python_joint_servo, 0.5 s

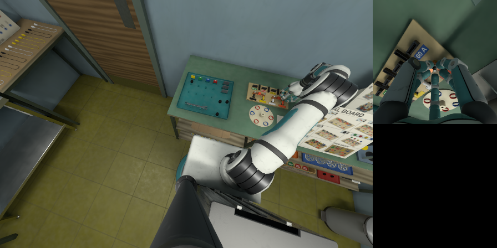R joints 29 65 56 0 59 163, 677 -343 53, 0 0 -100, -98 21 0, 20, tips 0 -18 146, 17 -6 147, 11 15 147, -10 15 147, -17 -5 147. Torso joints 698. Base. Camera -3 200 818, 35 10 -93, 28 -96 0
arm.servo_j([0.509, 1.132, 0.976, 0.002, 1.030, 2.841])
arm.gripper.move(0.020)
arm.move_thumb(0.000, -0.018, 0.146)
arm.move_index(0.017, -0.006, 0.147)
arm.move_middle(0.011, 0.015, 0.147)
arm.move_ring(-0.010, 0.015, 0.147)
arm.move_little(-0.017, -0.005, 0.147)
torso.move(0.698)
base.move(0.000, 0.000, 0.000)

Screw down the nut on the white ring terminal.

arm.servo_j([0.496, 1.091, 1.012, 0.001, 1.037, 2.056])
arm.gripper.move(0.021)
arm.move_thumb(0.000, -0.019, 0.147)
